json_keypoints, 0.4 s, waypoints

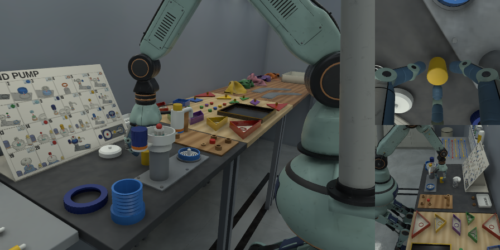R 419 130 43, 0 -1 -100, -43 90 0, 44, tips 0 -30 147, 26 15 146, -26 15 146. Base. Camera -79 701 376, 50 -81 -31, -84 -54 4
{"arm": {"points": [419.5, 130.8, 163.1, 432.9, 101.3, 43.2, 405.3, 159.1, 43.0], "thumb": [0.0, -30.0, 146.5], "index": [26.1, 14.9, 146.3], "middle": [-26.1, 14.9, 146.2]}, "base": [0.0, 0.0, 0.000]}

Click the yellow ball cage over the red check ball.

{"arm": {"points": [419.3, 130.7, 162.1, 430.8, 105.5, 42.2, 407.4, 154.7, 42.0], "thumb": [0.0, -25.0, 146.5], "index": [22.1, 12.9, 146.3], "middle": [-22.1, 12.9, 146.2]}, "base": [-0.1, 0.0, 0.000]}
